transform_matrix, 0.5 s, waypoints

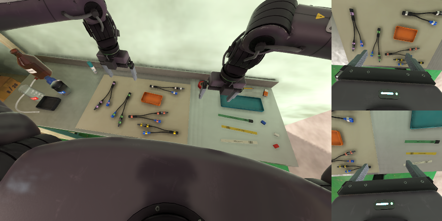R 416 -160 226, 0 0 -100, 2 -100 0, 110. L 468 270 234, 0 0 -100, -2 -100 0, 110. Base. Camera 118 10 628, 45 7 -89, 15 -99 0
right matrix: 1.000 0.024 0.003 0.416 0.024 -1.000 -0.001 -0.160 0.003 0.001 -1.000 0.226; gripper: 0.110
left matrix: 1.000 -0.024 0.003 0.468 -0.024 -1.000 0.000 0.270 0.003 0.000 -1.000 0.234; gripper: 0.110
base: 0.000 0.000 0.000

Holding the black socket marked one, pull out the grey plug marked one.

right matrix: 0.858 0.497 0.132 0.478 0.492 -0.868 0.072 -0.121 0.150 0.003 -0.989 0.176; gripper: 0.052
left matrix: 0.870 -0.477 0.128 0.513 -0.471 -0.879 -0.073 0.194 0.147 0.003 -0.989 0.182; gripper: 0.062
